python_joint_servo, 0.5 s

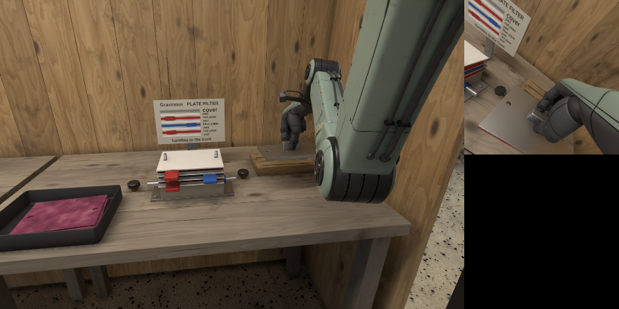R joints 77 12 104 9 -81 -14, 252 -537 979, 0 0 -100, 47 -88 0, 12, tips 19 40 148, 31 70 151, 9 72 150, -14 51 67. Torso joints 763. Base. Camera 158 280 1261, 32 -87 -37, -94 -35 0
arm.servo_j([1.350, 0.217, 1.822, 0.159, -1.410, -0.245])
arm.gripper.move(0.012)
arm.move_thumb(0.019, 0.040, 0.148)
arm.move_index(0.031, 0.070, 0.151)
arm.move_middle(0.009, 0.072, 0.150)
arm.move_ring(-0.014, 0.051, 0.067)
torso.move(0.763)
base.move(0.000, 0.000, 0.000)

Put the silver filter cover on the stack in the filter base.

arm.servo_j([1.032, 0.231, 1.910, -0.032, -1.494, 0.051])
arm.gripper.move(0.000)
arm.move_thumb(0.024, 0.074, 0.134)
arm.move_index(0.027, 0.051, 0.142)
arm.move_middle(0.007, 0.055, 0.141)
arm.move_ring(-0.014, 0.051, 0.068)
